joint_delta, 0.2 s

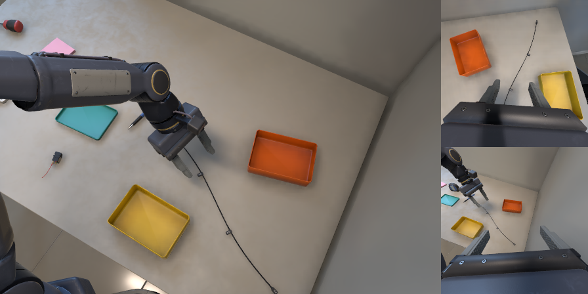R joints -32 18 -2 102 26 30 111, 467 73 350, 36 70 -62, 93 -32 17, 110. L joints 47 18 6 102 18 49 70, 411 411 140, 33 -37 -87, -80 -59 -5, 62. Torso joints 496. Camera 379 118 852, 11 40 -91, 98 -21 3

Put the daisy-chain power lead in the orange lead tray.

R500499500501500500500500 L450540492481454487562500
